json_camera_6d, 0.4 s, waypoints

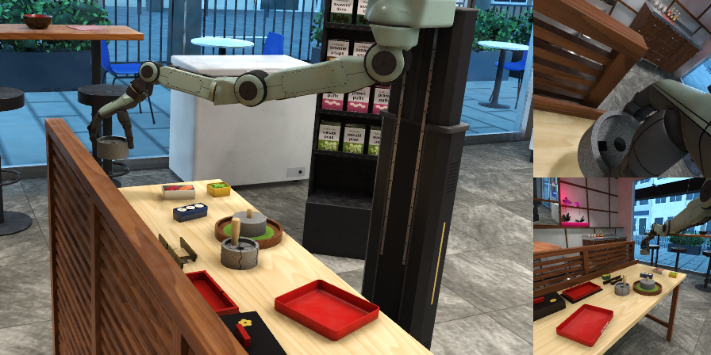R -495 -113 2221, -6 95 31, -100 -6 -1, 93, tips 19 -2 150, 27 111 150, 5 110 150, -16 106 145. Camera 805, 7 -95 -31
{"arm": {"position": [-0.495, -0.113, 2.221], "rotation": [-0.010, 0.309, -0.951, -0.998, -0.063, -0.011], "gripper": 0.093, "thumb": [0.019, -0.002, 0.150], "index": [0.027, 0.111, 0.150], "middle": [0.005, 0.110, 0.150], "ring": [-0.016, 0.106, 0.145]}}

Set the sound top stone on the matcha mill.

{"arm": {"position": [-0.488, -0.211, 2.188], "rotation": [-0.009, 0.309, -0.951, -0.998, -0.064, -0.011], "gripper": 0.079, "thumb": [0.020, 0.027, 0.152], "index": [0.026, 0.090, 0.150], "middle": [0.006, 0.099, 0.149], "ring": [-0.016, 0.105, 0.145]}}
